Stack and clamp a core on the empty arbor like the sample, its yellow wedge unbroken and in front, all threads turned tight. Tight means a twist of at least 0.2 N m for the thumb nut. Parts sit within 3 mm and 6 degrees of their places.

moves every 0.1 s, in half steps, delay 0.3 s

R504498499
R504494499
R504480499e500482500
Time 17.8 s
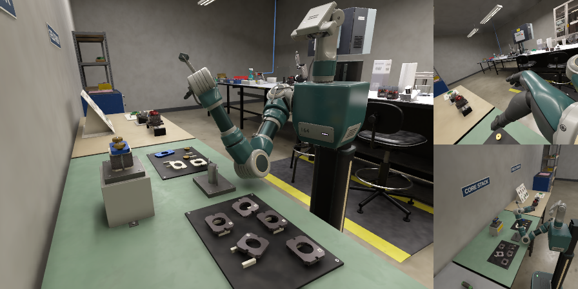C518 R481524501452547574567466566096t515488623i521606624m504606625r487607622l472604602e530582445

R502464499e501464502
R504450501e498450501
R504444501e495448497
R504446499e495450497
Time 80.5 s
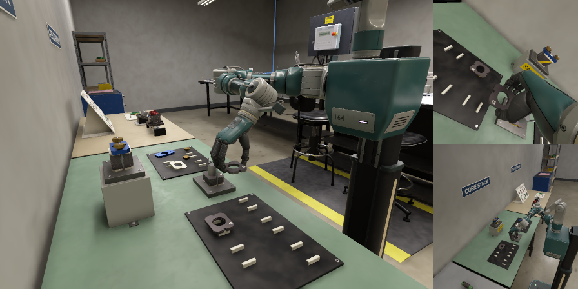C518 R507569421499600499411499454051t516513625i521579626m504579625r488579622l472575609e516515518

R472512554e547506549
R488508524e525502522
hold
hold
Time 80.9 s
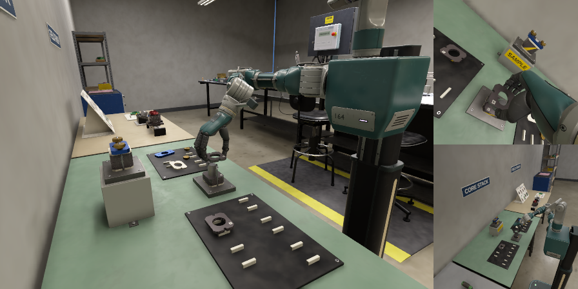C518 R496570441499600499411499454051t516513625i521579626m504579625r488579622l472575609e530517535

hold
hold
hold
hold
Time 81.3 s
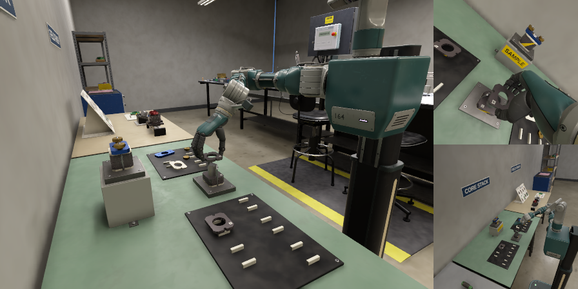C518 R494571443499600500411499454051t516513625i521579626m504579625r488579622l472575609e531517536

R503498497
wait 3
R506506498499500498500
R506516500498500499500
R506518500
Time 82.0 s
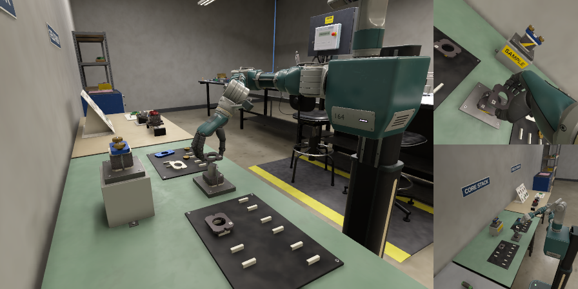C518 R494571442498600500411499454051t516513625i521579626m504579625r488579622l472575609e530517536

R504518499
R504520499
R504528499
R504534499
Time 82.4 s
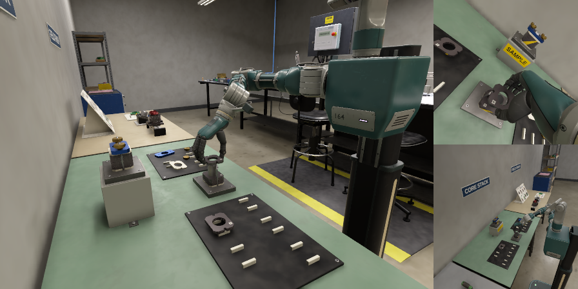C518 R495574443499600499411499454051t516513625i521579626m504579625r488579622l472575609e531518536

R504540499
R504538499
R504528499
R504514501
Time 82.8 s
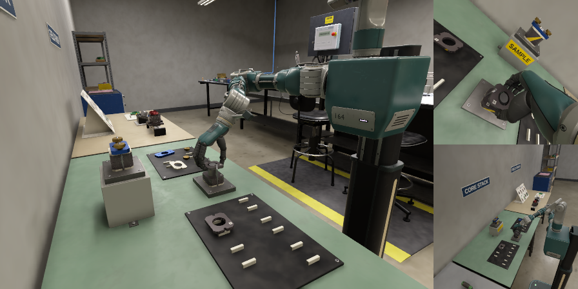C518 R495581442499600499411499455051t516513625i521579626m504580625r488579622l472575609e530519536

hold
hold
R504500499t499511499i499493499m501496499
Rt500504500i500497500m500499500r500499500
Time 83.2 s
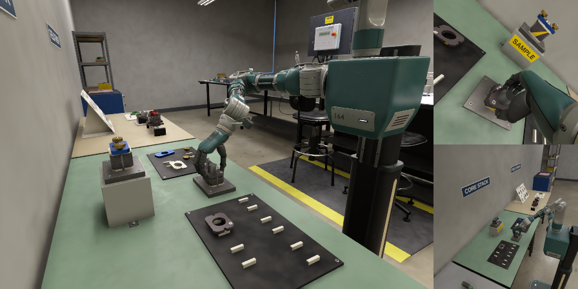C518 R495585442499600499411499454051t516513625i521579626m504580625r488579622l472575609e530521535

Rt500499500i500501500m500501500r500501500l500501500
Rt500499500i500501500m500501500r500502500l500502500
Rt500498500i500502500m500502500r500502500l500503500
R504494499t500498500i500502500m500502500r500503500l500503500
R502474499t500495500i500505500m500506500r500506500l500507500
R501448498t500490500i500510500m500510500r500511500l500515499
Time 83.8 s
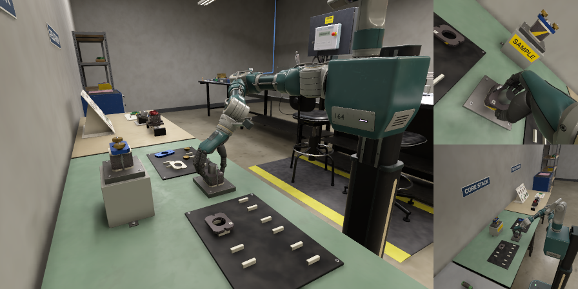C518 R495585443499600499411499454055t515511625i521582626m504582626r487581622l472576610e530521535

R502418493t500489500i500511500m500511500r500512500l500516497
R506402484497500503500
R513416449489500511500l500504498
R519448414481500520500e455490457
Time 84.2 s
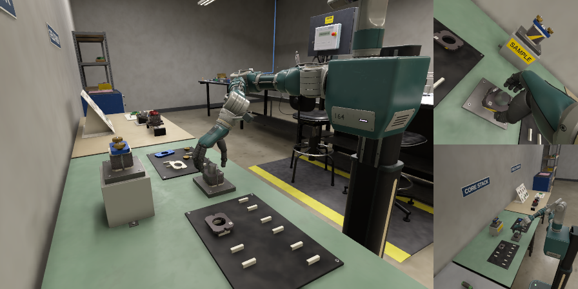C518 R495576442499600499411499455073t515503625i521591626m504591626r487591622l472592608e530519536

R524486387476500525500e435500433
R525512383475500528500t500501500
R528532384473500528500
R527542389472500527500
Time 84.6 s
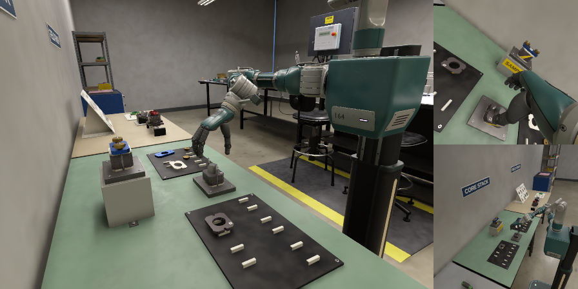C518 R498564427487598487412483456081t515499625i521594626m504594626r487595622l473592608e522516527

R525550395475500524500e457570398
R522552407479500522500e470570407
R519542428482500518500e482554430
R516530452487500512500
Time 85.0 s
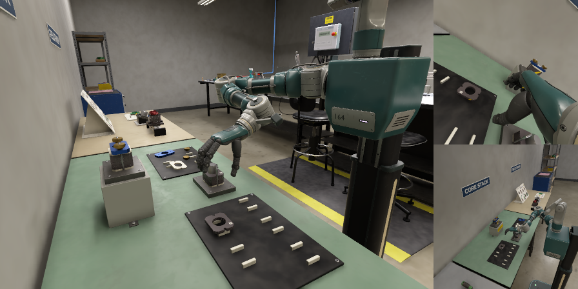C518 R502572404470590469417460462080t515500625i521594626m504594626r487595622l473592608e511528506

R508514477
hold
hold
hold
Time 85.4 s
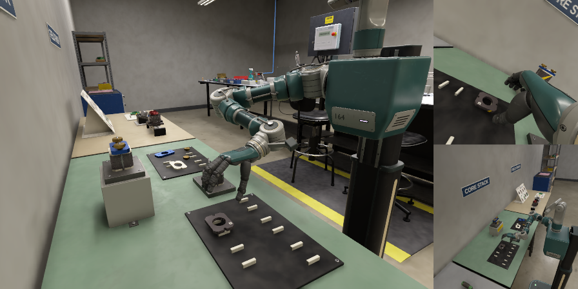C518 R504579392463584461421449466080t516500625i521594626m504594626r487595622l473592608e509537494

hold
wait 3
R495504491509500493500t499504500i500497500m500496500r500496500l500499501
R491510482517500485500
R486516471528500473500i500497500m500495500r500496500
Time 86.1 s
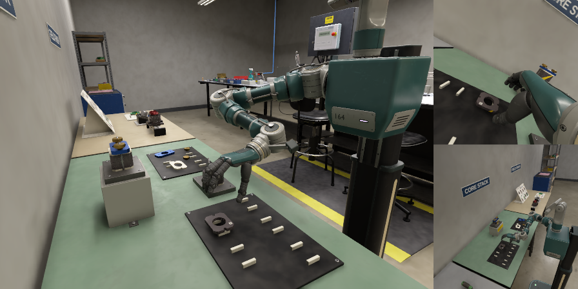C518 R504579392463584461421449466080t515500625i521594626m504594626r487595622l473592608e509537494

R483524468536500465500t500503500i500497500r500497500
R481522464539500462500t500501500i500501500m500500499e483460438
R484524465538498464500t500506500i500498500m500499499
R488526472530498473500t500499500i500501500
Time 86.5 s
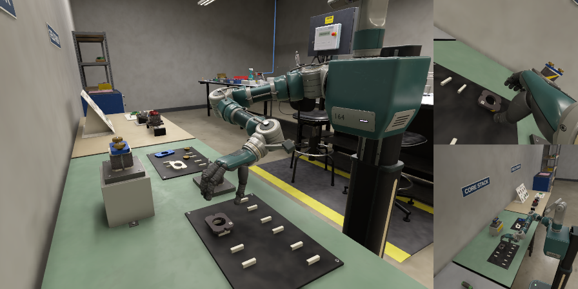C518 R502582389474593474415465460072t515503625i521591626m504590626r487591622l473591609e506533487

R493532483520500482500t500504500i500498500m500498500
R498532492t500499500m500499501
R503530497503500497500t500502500i500500499
R502518501t500498500i500499500
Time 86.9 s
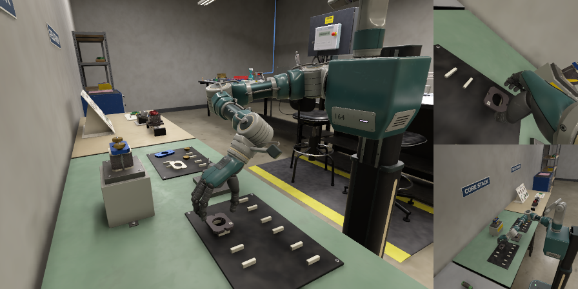C518 R499588383496600497411496454069t515506625i521590626m504589625r487589622l473591609e505529476

Ri500499500
R502500499
R504500499
hold
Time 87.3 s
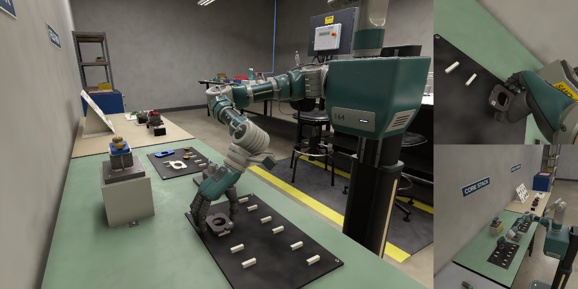C518 R499593383499600500411499454067t515506625i521589625m504588626r487589622l473591609e505531475

hold
hold
R504500499
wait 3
Rt500504500i500495500m500494500r500495500l500493501
Rt500510500i500490500m500489500r500489500l500487501
Rt500510500i500489500m500488500r500489500l500487500
Rt500510500i500489500m500488500r500488500l500490499
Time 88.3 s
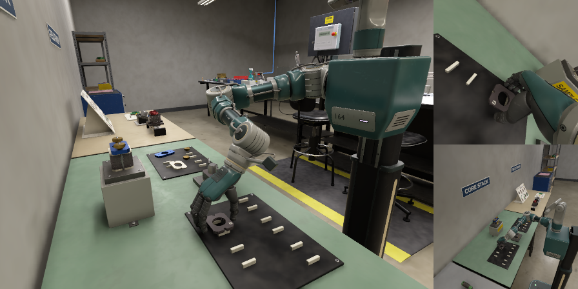C518 R499593383499600500411499454068t515505625i521588626m504588626r487589622l473591609e505531475

Rt501500500i500500499m500499500r500494500l500498500
Rt501507499i500499499m500499498r500499500
Rt500514498i500497499m500499498r500499499
Rt500516498i500494500
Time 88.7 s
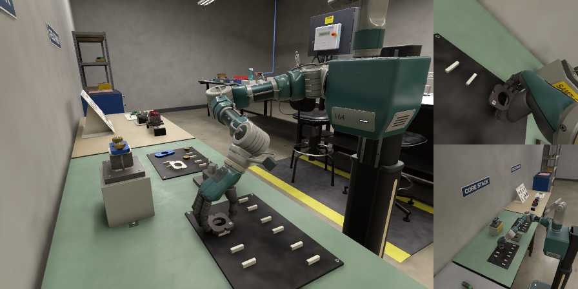C518 R499593383499600500411499454052t515511625i521578626m504577626r487577622l473575609e505531475

Rt499516498i500491499m500494499
Ri500490499r501498500l500497500
hold
hold
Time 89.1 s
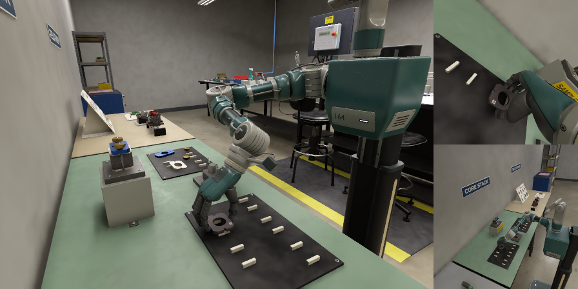C518 R499593383499600500411499454052t516513624i521579625m504579625r487578622l473577610e505531475

R502484499
R502468499
R502446499e495468505
R503430503e495462512
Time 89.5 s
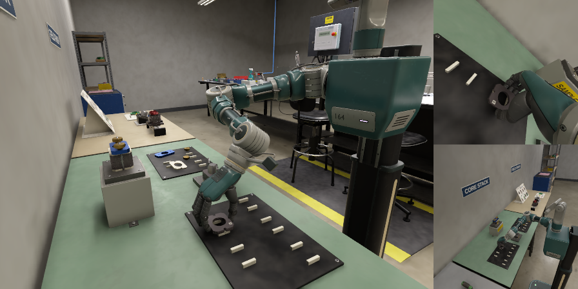C518 R499592383499600500411499454051t515512624i521579625m504579625r488578622l473574610e505531475

R502414522e496452530
R499410548e501454554
R496428580500498500500e508460589
R494458605
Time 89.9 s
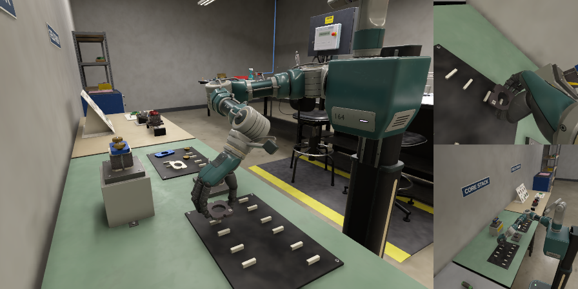C518 R499579385499600500411499454051t515512624i521579625m504578625r488578622l473574610e504523478

R495486622
R495494624500498500500
R495498622
R494498620e569492628
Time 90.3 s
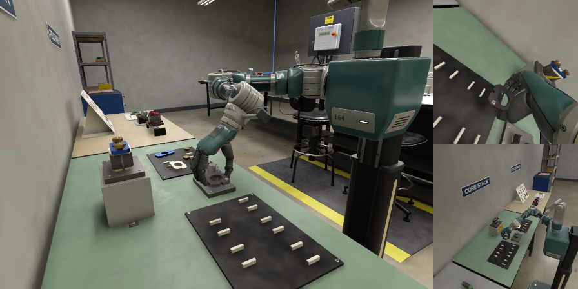C518 R497569405499600499411498453051t515512624i521579625m504578625r488578622l473574610e508518499

R495500616
R497502607499498498500
R498508580
R498510552
